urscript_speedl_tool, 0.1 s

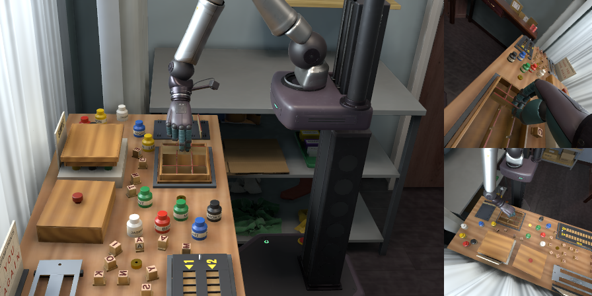R -73 818 1429, 0 100 -6, 5 -6 -100, 0, tips 15 41 124, 23 53 125, 6 54 125, -10 43 56, -21 39 53. Base. Camera 1693, 2 50 87, 100 -5 0

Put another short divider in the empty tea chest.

speedl(in_tool([0.000, -0.001, 0.020, 0.00, 0.00, 0.00]), a=5)
rq_move(255)
set_thumb([0.000, 0.000, 0.000])
set_index([0.000, 0.000, 0.000])
set_middle([0.000, 0.000, 0.000])
set_ring([0.000, 0.000, 0.000])
set_little([0.000, 0.000, 0.000])
set_base([0.000, 0.000, 0.00])
